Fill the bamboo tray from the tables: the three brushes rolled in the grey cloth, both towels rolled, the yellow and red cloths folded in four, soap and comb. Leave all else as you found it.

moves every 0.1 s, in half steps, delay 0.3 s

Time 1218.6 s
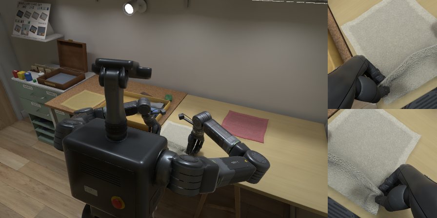C533 R530707472464586465529546584000t514536625i520551626m504548626r487547622l472549609e582661401 L487707492496586450455454424000t515463625i520450626m504451625r487453621l472451610e399663486

R499500498517498494500t500477500i499524499m501517499r501520499l502516499 L501498498516500492500t500523500i500478499m501480499r501482499
R498498501517498494500t500488500i499514498m501511498r501510499l502509499 L500498500516500492500t500512499m500490498r501490499l501490499
R500498500517500494500t500496500i500505499m500509498r501506499l501505499 L500500500516502490500t500504500m500494499r500493499l502493499
R500498500517500494500 L500498500516502490500m500495500
R498498499517500494500m500505499r500501500 L502498499516500492500
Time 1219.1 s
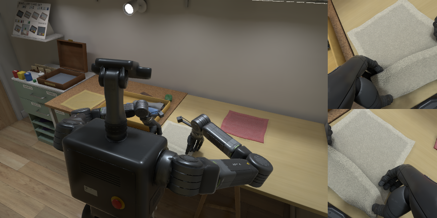C533 R531707472469592477531533589045t515516624i521577626m504574626r487576622l472577610e583662397 L488707493502592462452467419046t515484624i521423626m504423625r487426622l471424610e396663486

R498498499519498493500m500501500 L500498500516500492500r500499500
R500496500523500492500m500498501 L502496499520500491500m500501500
R500494500524500490500 L500494500524500490500m500502500
R498494501526500489500 L502494499528500487500
R499494502528500489500m500499500 L501494502528500487500
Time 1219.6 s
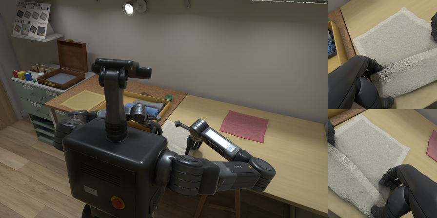C533 R531707473476597493532515594052t515514624i521579625m504582625r487580622l473582609e585664392 L488707494510597477449485415052t515486625i521421626m504418625r487420622l473418609e391665483

R501496502528500489500 L502494501528500487500m500501500
R501494502528500487500e501510481 L502494499528500489500e485510489
R500494500524500490500 L500494500524500490500
R498490501522500490500 L500492500520500491500
R499492502518500491500 L501492502518500491500
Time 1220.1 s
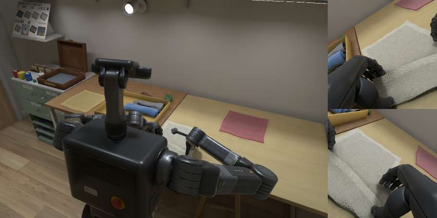C533 R531706475485598513533492594051t515514624i521579625m504580625r487580622l473582609e585666387 L489706495520598497449508415051t515486625i521421626m504420625r487420622l473418609e388667481

R499490502518500491500 L502490499518500491500
R501492502519500493500 L502490501518500491500
R500490500519500493500 L502490499517500494500
L500494500511500495500
hold
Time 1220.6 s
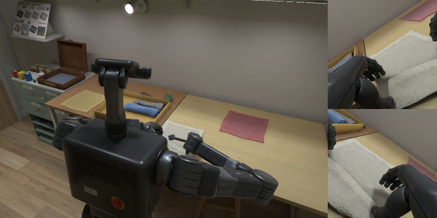C533 R532704476493595530531473591051t515514624i521579625m504580625r487580622l473582609e585669384 L490704496528595514450527418051t515486625i521421626m504421625r487420622l473418609e385670479

hold
hold
hold
R499490498494500502500t500495500i500506500m500505500r500505500l500506500 L499490498495500503500t500505500i500494500m500494500r500494500l500494500
R498482499487500505500m500506500r500506500 L499482496487500507500
R498476499484500508500t500495500m500505500 L499476496482500509500t500505500
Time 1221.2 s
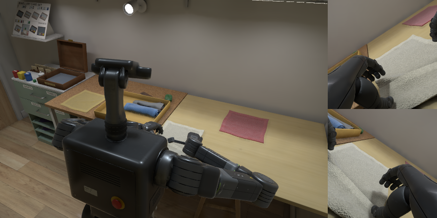C533 R532703477496593536530467589051t515514624i521579625m504580625r487580622l473582609e584670382 L490703497531593520451534420051t515486625i521421626m504421625r487420622l473418609e384671477

R495478497482500509500 L498478494481500507500
R492482492483498506500e506476521 L499482488484502508500
R484488486485496504500 L500488477486504508500e510482514
R481492482485496504500 L501490473487504507500
R479492483485494504500 L501492471487504507500
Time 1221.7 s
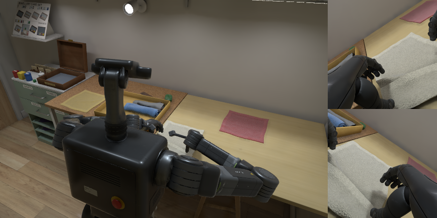C533 R531699476490596524532480593061t515509624i521585625m504585625r487586622l473588609e585666386 L490699495525597508449520416062t515491625i521415626m504415625r487414622l473412609e387667481

R479492483485494504500 L499492471487506507500
R479492483485494504500 L499492473487506507500
R479492483487496505500 L501492473487506507500
R481492484487496505500 L501492473487506507500
R487494489 L501494481491504506500
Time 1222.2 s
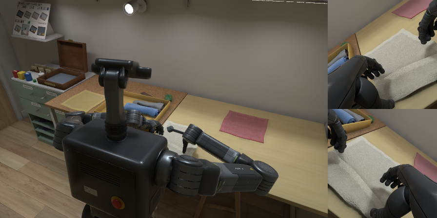C533 R526698472486598512528492596061t515508624i521585625m504585625r487586622l473588609e585664390 L490698489519598497445508417062t515492625i521415626m504415625r487414622l473412609e389665483

R495496495496498501500 L500496492
hold
R499498498
hold
R497502495498502501500 L501502502498498501500
